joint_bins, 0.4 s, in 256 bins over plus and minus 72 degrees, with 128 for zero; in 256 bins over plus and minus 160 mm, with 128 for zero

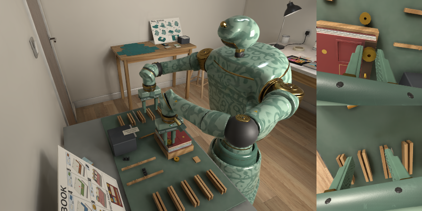R joints 81 43 -58 115 135 -143 -149, 488 -202 109, 1 0 -100, 100 0 1, 55. L joints 109 21 -96 100 125 -102 15, 504 54 95, 0 1 -100, 100 -9 0, 24. Torso joints 194. Base. Camera 799 627 699, -33 -77 -54, -91 41 -2

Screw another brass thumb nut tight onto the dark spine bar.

128 128 128 128 128 128 128 128 116 129 143 128 126 111 44 0 128 128 128 128
